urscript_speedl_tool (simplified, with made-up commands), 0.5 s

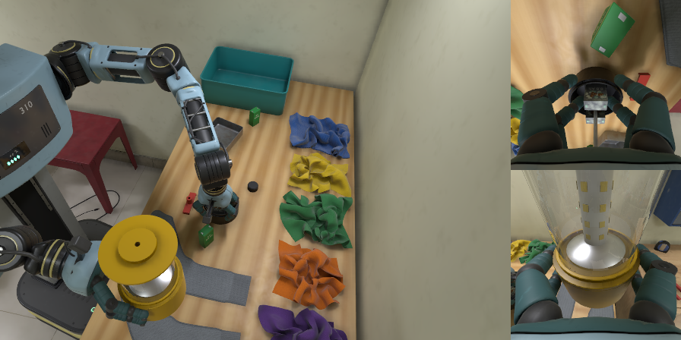R -135 570 233, 96 26 -11, -12 1 -99, 97, tips 19 -56 131, 19 58 131, -19 57 132, -19 -56 131. L -45 785 533, 3 98 17, -98 0 18, 49, tips 19 32 131, 19 -33 131, -19 -23 131, -19 23 131. Base. Camera 847, 6 75 66, 100 -8 0

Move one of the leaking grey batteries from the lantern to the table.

right: speedl(in_tool([0.000, 0.000, 0.000, 0.00, 0.00, 0.00]), a=5)
right: rq_move(66)
right: set_thumb([0.000, 0.000, 0.000])
right: set_index([0.000, 0.000, 0.000])
right: set_middle([0.000, 0.000, 0.000])
right: set_ring([0.000, 0.000, 0.000])
left: speedl(in_tool([-0.018, 0.007, -0.099, 0.01, 0.00, 0.06]), a=5)
left: rq_move(143)
left: set_thumb([0.000, 0.000, 0.000])
left: set_index([0.000, 0.000, 0.000])
left: set_middle([0.000, 0.000, 0.000])
left: set_ring([0.000, 0.000, 0.000])
set_base([0.000, 0.000, 0.000])
